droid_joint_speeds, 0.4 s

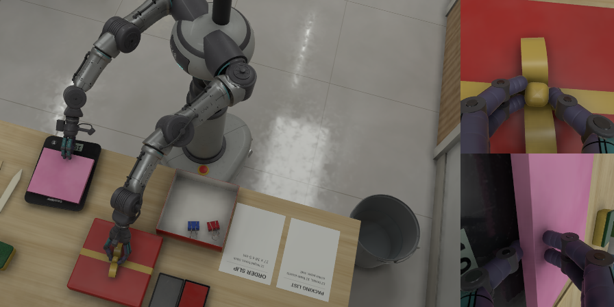R joints 99 -18 14 36 41 -25 -66, 521 86 43, 48 60 -63, 40 49 77, 11, tips 0 -13 98, 8 9 96, -8 9 96. L joints 94 9 -52 32 40 -32 110, 528 429 46, 48 49 -73, 71 -71 0, 13, tips 0 12 96, 8 -12 97, -8 -12 97. Torso joints 183. Camera 545 832 1394, -29 -35 -89, -86 50 9

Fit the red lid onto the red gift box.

[-0.08, -0.10, -0.27, -0.24, -0.12, -0.22, 0.35, 1.00, 0.000, 0.000, 0.000, 0.000, 0.002, 0.002, 0.000, 0.000, 0.000, 0.00, 0.00, 0.00, 0.00, 0.00, 0.00, 0.00, 1.00, 0.000, -0.004, -0.001, 0.000, 0.003, -0.001, 0.000, 0.003, -0.001, 0.000]
